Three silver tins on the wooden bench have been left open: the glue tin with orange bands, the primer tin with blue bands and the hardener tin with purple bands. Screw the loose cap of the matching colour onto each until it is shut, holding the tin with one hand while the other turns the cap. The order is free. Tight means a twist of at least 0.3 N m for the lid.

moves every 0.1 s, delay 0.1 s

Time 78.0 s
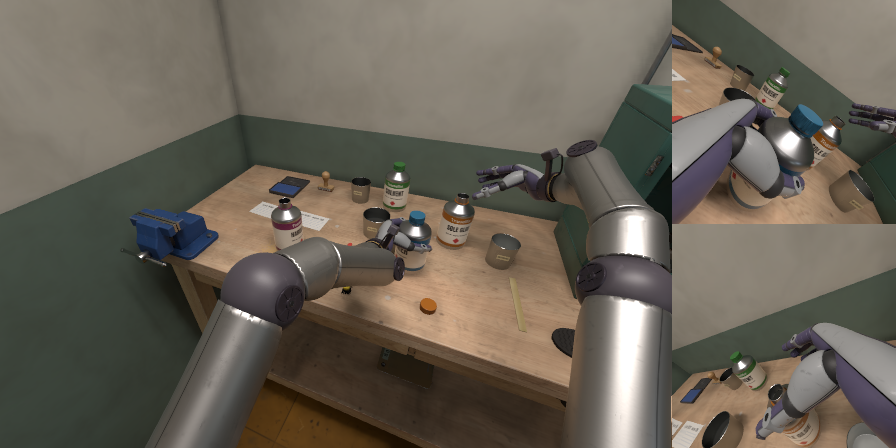C536 R591596422423550539546501589105t517487636i528615637m506615638r482616634 L549623400591534522523500403068t517490636i526405638m506405638r484402634

Li501516499m499512498r499506500
Li501515500r499506500
L500501500i501515500r499506500
L500503500t501465495i501515500r499506500
L499504500i501516499m499512498r499506500
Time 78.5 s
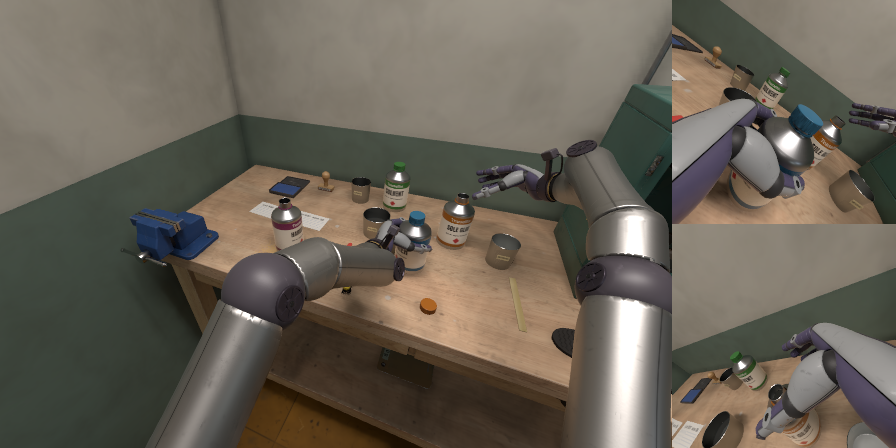C536 R591596422423550539546501589105t517487636i528615637m506615638r482616634 L549623400591534522523500403068t517490637i526405638m506405638r484402634

L499504500i501516499m499512498r499506500
L500504500i501515499m499512498r499506500
L500499500i501515500r499506500
Li501515500r499506500
Li501515500r499506500
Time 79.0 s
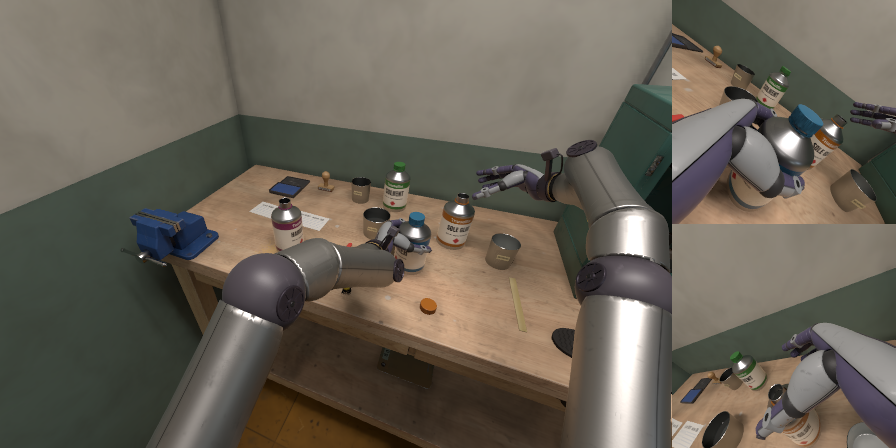C536 R591596422423550539546501589105t517487636i528615637m506615638r482616634 L549624400591535522523500403068t517490637i526406638m506405638r484402634

Li501516499m499512498r499506500
Li501516499m499512498r499506500
Li501516499m499512498r499506500
L500500500t501481498i501508500m500506499r499503500
Lt500498500i500501500m500501500r500501500
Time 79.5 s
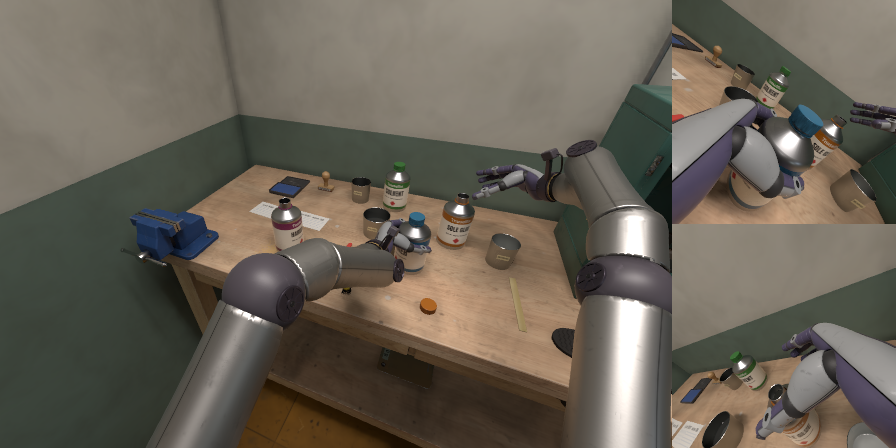C536 R591596422423550539546501589105t517487636i528615637m505615638r482616634 L549624400591534522523500403068t517490637i526406638m505405638r484402634

Lt500501500i500499500m500499500r500499500
Lt500501500i500498500m500498500r500498500
L495498498t500501500i500498500m500498500r500497500
L485494496t500501500i500498500m500497500r500497500
L472490493t500509500i501493500m500493500r499493500
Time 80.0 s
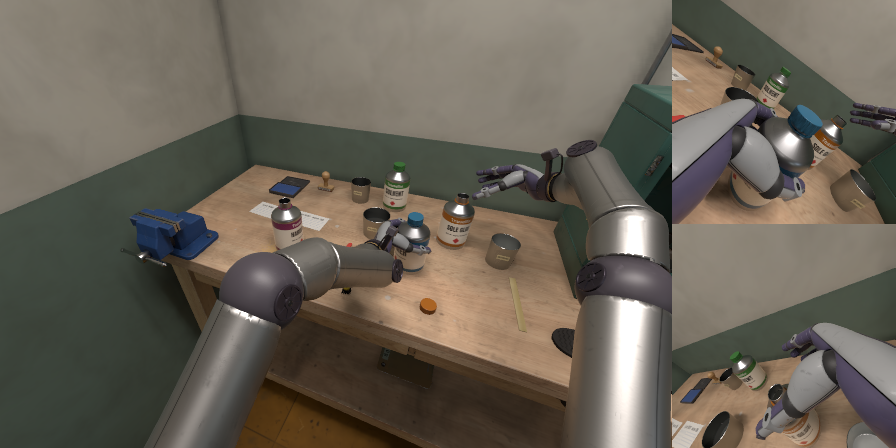C536 R591596422423550539546501589105t517487636i528615637m505615638r482616634 L546622399591534522523501403075t516494636i527402638m506402638r484399634

L463486490t500515500i501486500m500488500r499488500
L459484487499502501500t500517499i501485500m500488500r499488500
L465486483496504505500t500509500i501492500m500493500r499494500
L475488480493506509500t500501500i500499500r500499500
L485490478492508512500i500503500r500502500
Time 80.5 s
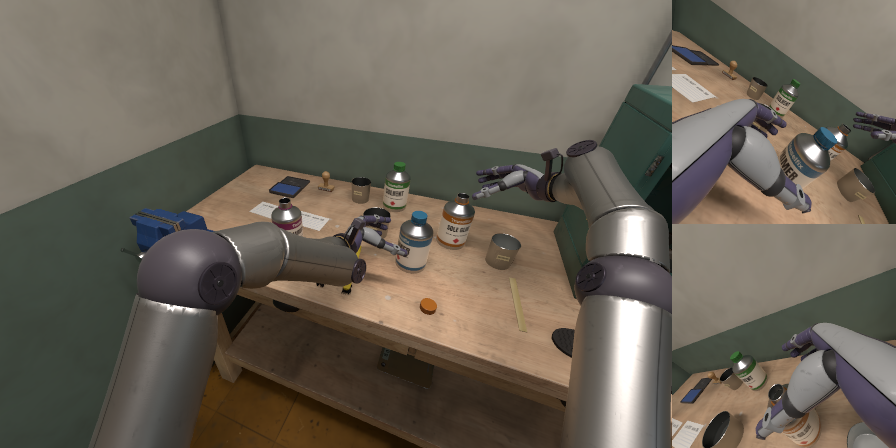C536 R591596422423550539546501589105t517487636i528615637m506615638r482616634 L528616392590540518520498402106t516511636i528387638m506389638r483387634

L492493476492509514500i500502500
L499496475493509515500
L503498475494508515500
L504499479496506515500
L507500480497507515500
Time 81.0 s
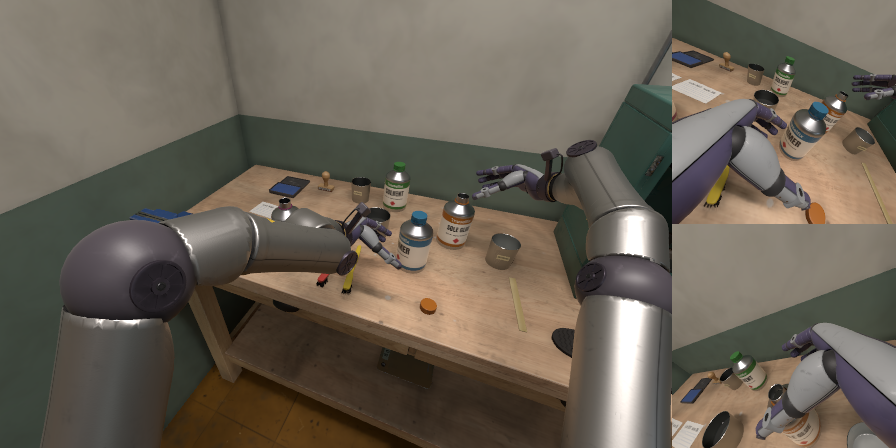C536 R591596422423550539546501589105t517487636i528615637m506615638r482616634 L525614378578563499508488401102t516508636i528390638m505389638r483389634

L512502478497507516500
L515503479498507516500
L517504482499506517500
L519506485499505518500
L522508488501504518500
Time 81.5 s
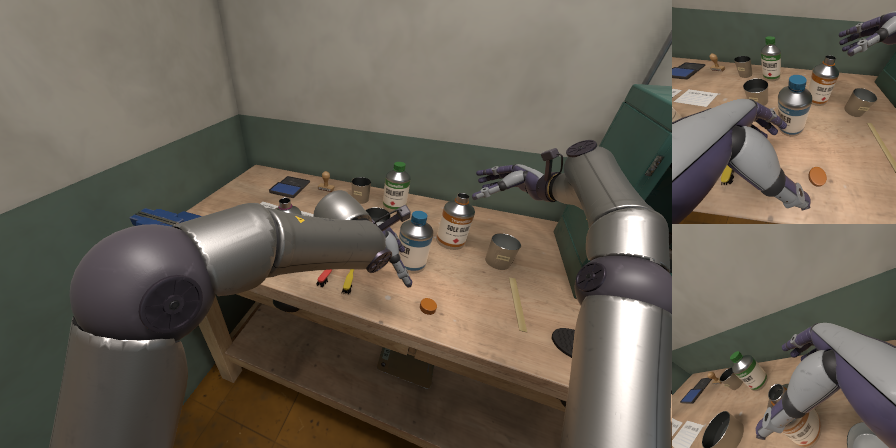C536 R591596422423550539546501589105t517487636i528615637m506615638r482616634 L533617367551585487500485401102t516508636i528390638m506389638r483389634

L523509491502503518500
L523509493503502518500
L524510495504501517500
L525510496505500517500
L524511496506499517500
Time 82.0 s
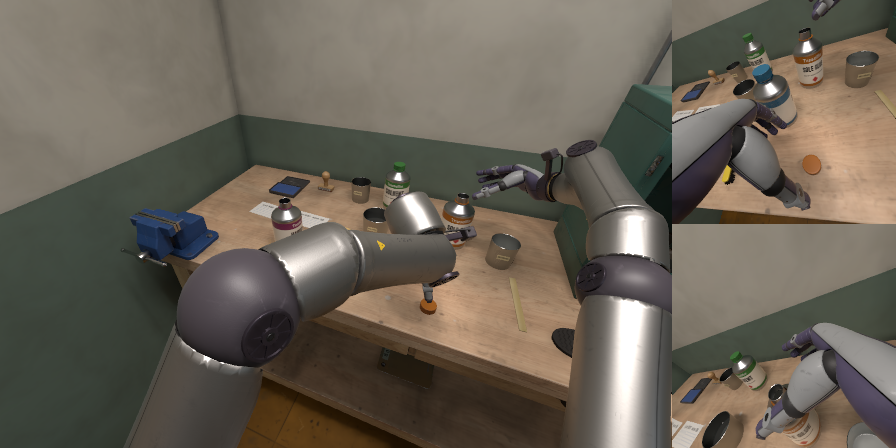C536 R591596422423550539546501589105t517487636i528615637m506615638r482616634 L544622363519598492502491400102t516508636i528390638m505389638r483389634

L520512496507499516500
L514514497506498513500
L508517498503499508500
L503518499
L500511500
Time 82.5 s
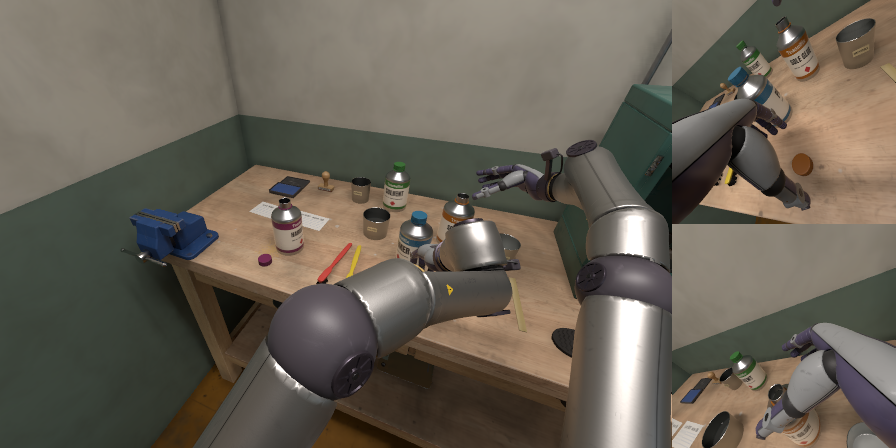C536 R591596422423550539546501589105t517487636i528615637m505615638r482616634 L550630362500600499505499400102t516508636i528390638m506389638r483389634

L500505500
hold
hold
L500502500t500499500i500501500m500501500r500501500
L500512500t500493500i499507500m500507500r501506500
L499522500t500487500i499512500m500512500r501512500
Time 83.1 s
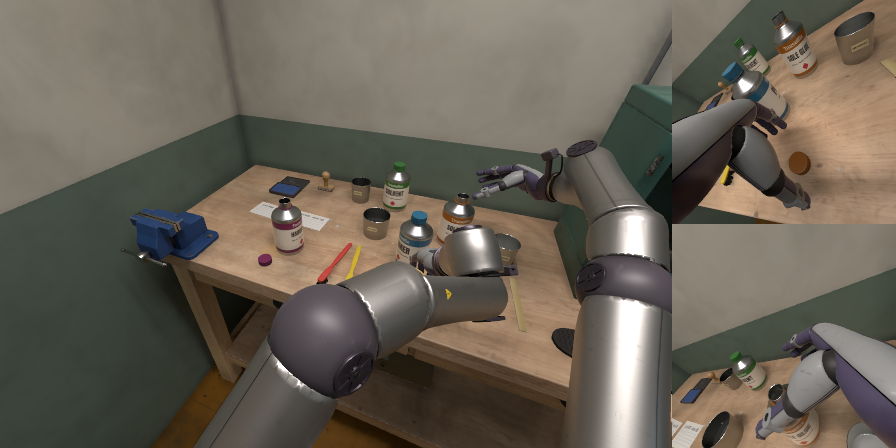C536 R591596422423550539546501589105t517487636i528615637m506615638r482616634 L550632362500600499504499400101t516507637i528390638m505390638r483389634

L499523499t500487500i499512500m500512500r501512500
L499517499t500488500i499512500m500512500r501512500
L500510500501499499500t500497500i500502500m500501500
Lt500491500i500505500m500503500r501507500
L500501500500500500500t500496500i500503500m500504500r500503500
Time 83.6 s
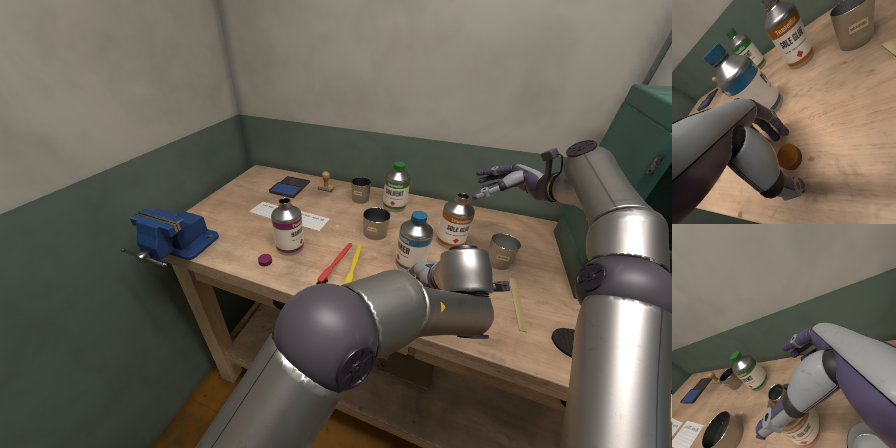C536 R591596422423550539546501589105t517487636i528615637m505615638r482616634 L550641362500600500505500400070t517492637i526406638m505405638r484405634

Lt500496500i500503500m500502500r500503500
Lt500490500i499507500m500505500r500501500
Lt500501500i500501500m500501500
Lt500495500i500503500m500503500r500505500
Lt500499500i500503500m500504500
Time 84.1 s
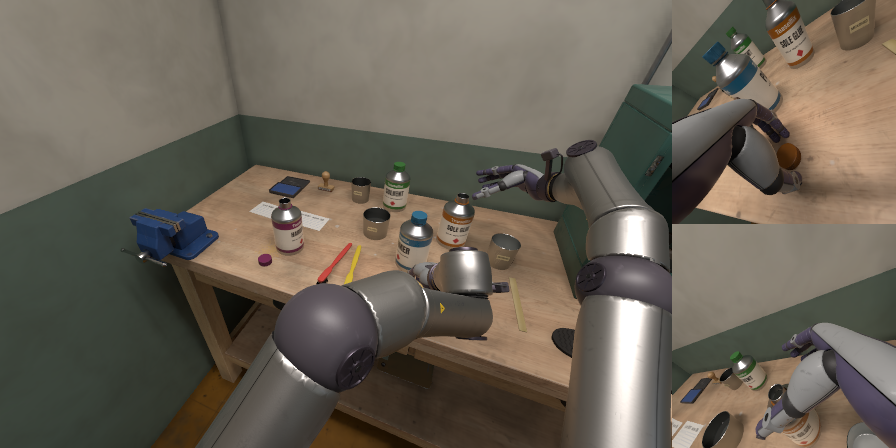C536 R591596422423550539546501589105t517487636i528615637m506615638r482616634 L550642362500600500505500400057t517483637i526411638m506408638r485409634

Lt500496500i500505500m500505500r500505500
Lt500497500i500505500m500505500r500505500
Lt500497500i500505500m500505500r500505500
Lt500497500i499505500m500505500r500505500
Lt500496500i499505500m500505500r500505500
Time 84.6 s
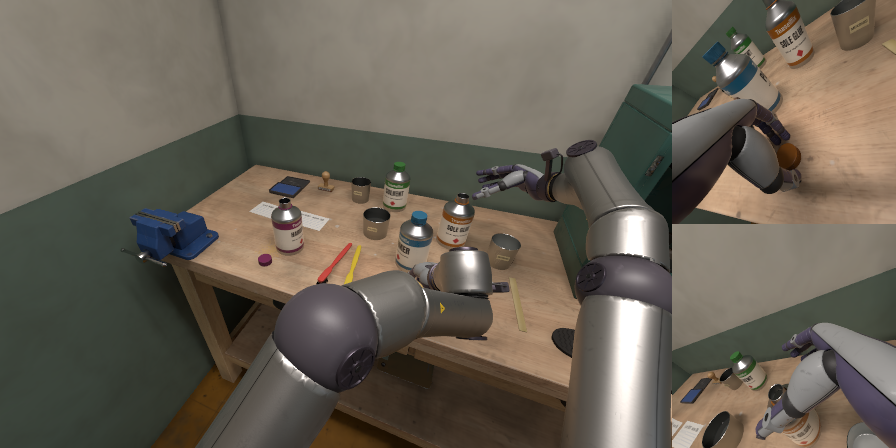C536 R591596422423550539546501589105t517487636i528615637m505615638r482616634 L550642362500600500505500400049t517481637i525416638m506414638r485416634

Lt500496500i499506500m500505500r500505500
Lt500496500i499506500m500505500r500505500
Lt500496500i499506500m500505500r500505500
Lt500496500i499506500m500505500r500505500
Lt500501500i500501500m500505500r500505500
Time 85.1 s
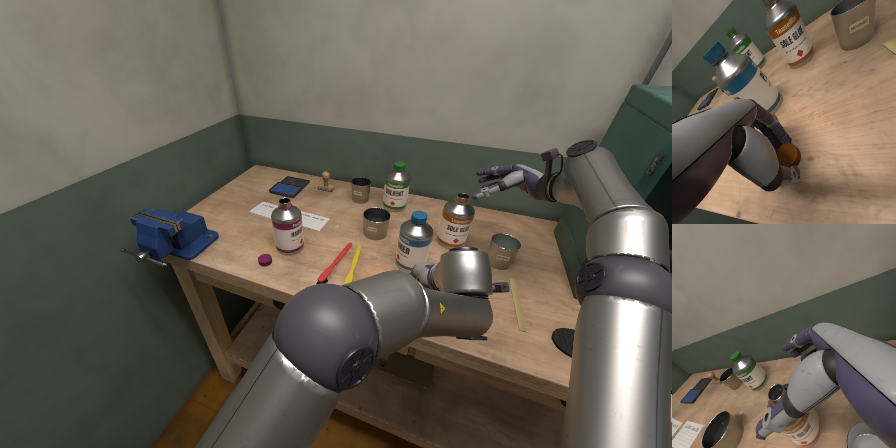C536 R591596422423550539546501589105t517487636i528615637m505615638r482616634 L550642362500600500505500400035t517475637i525425638m506423638r486424634

Lt500501500m500505500r500505500
Lm500505500r500505500
Lt500495499i500504499m500500499
Lt501487498i499508498m500501499
Lt501481496i499511497m500503498r500501500
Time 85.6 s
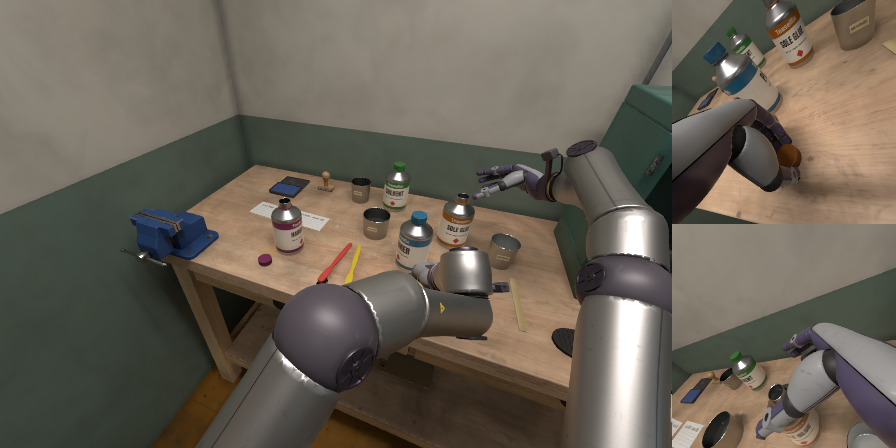C536 R591596422423550539546501589105t517487636i528615637m505615638r482616634 L550642362500600500505500400033t517477637i524426638m505427638r487431634

Lt501483496m500505498
L500498500t501488498i499509498m500504499
L500488500
L500476501
L499464501
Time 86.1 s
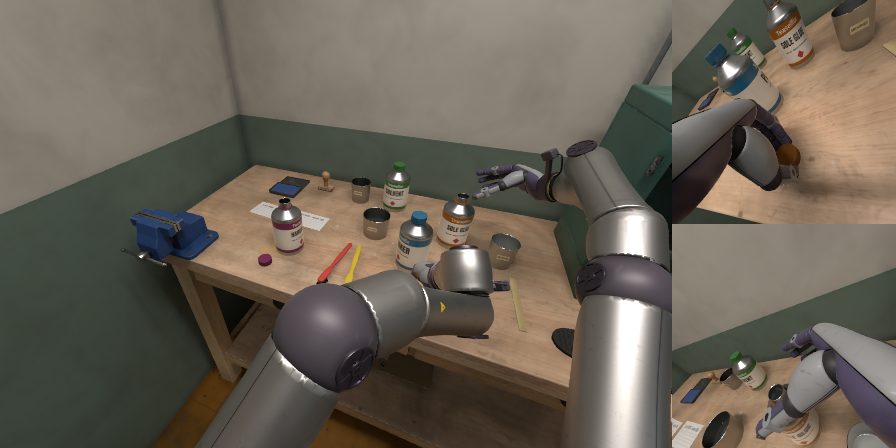C536 R591596422423550539546501589105t517487636i528615637m506615638r482616634 L550640362500600500505500400031t516474637i524427638m506426638r487432634

L498456500500498500500
L495457499500491500500
L492462499500485501500t502486497
L487464498500482501500t502484496i499510497m500505498
L484465497500482501500t502483496i499511497m500506498
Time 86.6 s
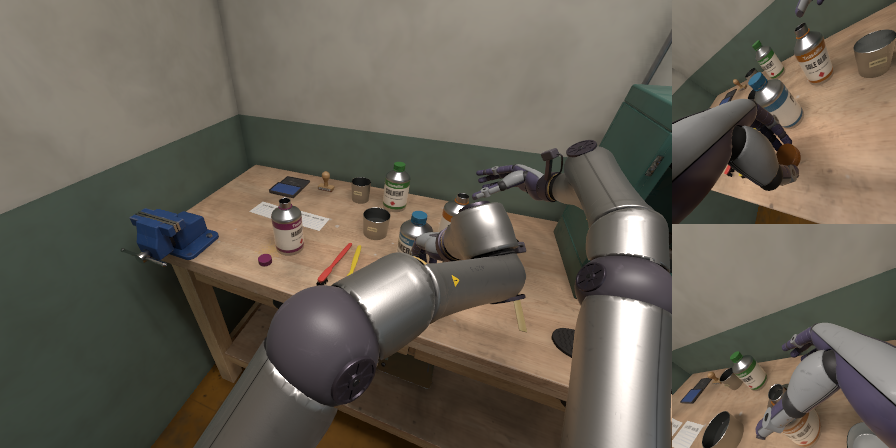C536 R591596422423550539546501589105t517487636i528615637m506615638r482616634 L547616362501600500521500402031t516474637i524427638m505426638r487432634

L480467498500482501500t502482496
L478469498500482501500i499512497
L476470497500482501500
L476471497500482501500
L473474497500482501500
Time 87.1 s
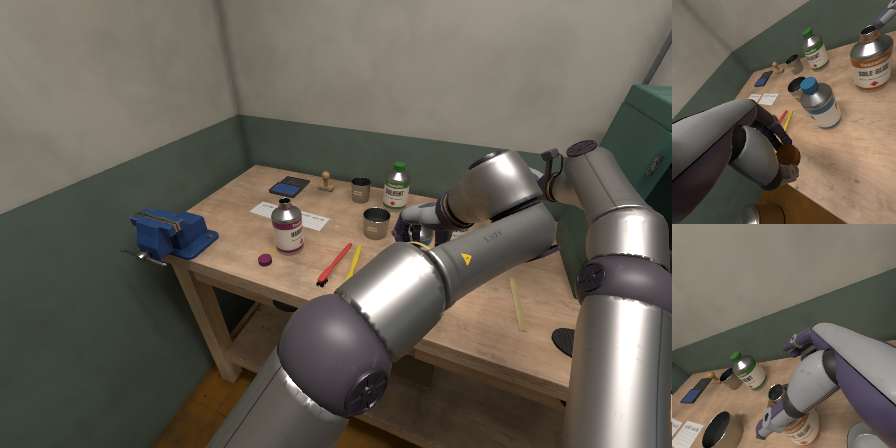C536 R591596422423550539546501589105t517487636i528615637m505615638r482616634 L536600360501600500549500413030t516473637i524427638m505426638r487432634

L469476496500481501500
L467479496500481501500
L467483496500482501500
L467488496500483501500
L469491496500485501500
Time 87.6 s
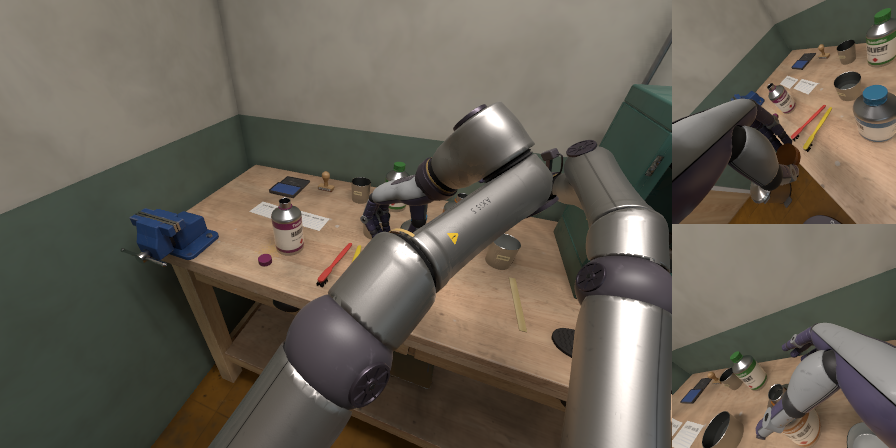C536 R591596422423550539546501589105t517487636i528615637m506615638r482616634 L518587357501600500577500437030t516473637i524427638m506426638r487432634

L475494497500488501500t503485496i499510497m500505498
L483496497500492501500t503487497i499509497
L492498499500496501500t502488497m500504498
L496499500
Lm500504499
